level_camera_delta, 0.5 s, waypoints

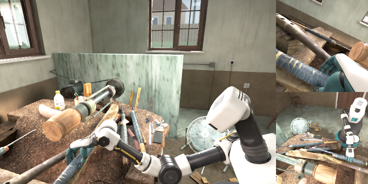R -289 521 567, -29 93 -21, -95 -24 20, 36, tips 15 19 125, 21 69 125, 4 69 126, -12 69 122, -28 68 109. Camera 679, 0 31 95, 100 1 0

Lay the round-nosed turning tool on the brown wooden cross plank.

R499507499500500500487t499500500i500499500m500499500r500499500l500500501
